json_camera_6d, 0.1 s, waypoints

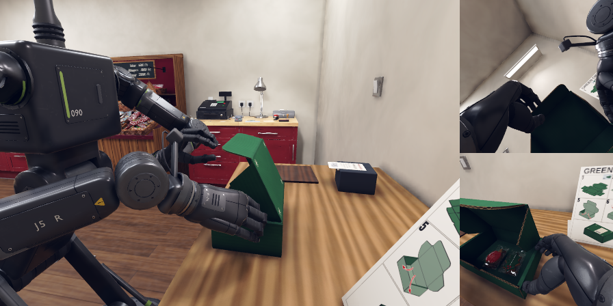R 9 136 486, 17 59 79, 98 -4 -19, 73, tips 15 3 124, 21 91 125, 4 91 125, -12 92 122, -27 93 108. L -47 -4 592, 96 18 -20, -6 87 49, 17, tips 15 -31 124, 21 -66 126, 3 -61 124, -13 -58 121, -28 -61 110. Base. Camera 1189, -2 -97 -25
{"right": {"position": [0.009, 0.136, 0.486], "rotation": [0.077, -0.805, 0.588, 0.982, -0.041, -0.185], "gripper": 0.073, "thumb": [0.015, 0.003, 0.124], "index": [0.021, 0.091, 0.125], "middle": [0.004, 0.091, 0.125], "ring": [-0.012, 0.092, 0.122], "little": [-0.027, 0.093, 0.108]}, "left": {"position": [-0.047, -0.004, 0.592], "rotation": [-0.261, 0.456, -0.851, -0.058, 0.873, 0.485], "gripper": 0.017, "thumb": [0.015, -0.031, 0.124], "index": [0.021, -0.066, 0.126], "middle": [0.003, -0.061, 0.124], "ring": [-0.013, -0.058, 0.121], "little": [-0.028, -0.061, 0.110]}, "base": [0.000, 0.000, 0.000]}

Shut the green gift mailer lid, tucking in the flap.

{"right": {"position": [0.008, 0.145, 0.488], "rotation": [0.092, -0.800, 0.593, 0.986, -0.011, -0.168], "gripper": 0.073, "thumb": [0.015, 0.003, 0.124], "index": [0.017, 0.091, 0.125], "middle": [0.004, 0.091, 0.125], "ring": [-0.012, 0.093, 0.121], "little": [-0.027, 0.093, 0.108]}, "left": {"position": [-0.060, -0.028, 0.589], "rotation": [-0.319, 0.413, -0.853, -0.253, 0.830, 0.497], "gripper": 0.049, "thumb": [0.015, -0.013, 0.124], "index": [0.021, -0.082, 0.125], "middle": [0.004, -0.080, 0.125], "ring": [-0.013, -0.077, 0.122], "little": [-0.028, -0.078, 0.110]}, "base": [0.000, 0.000, 0.000]}
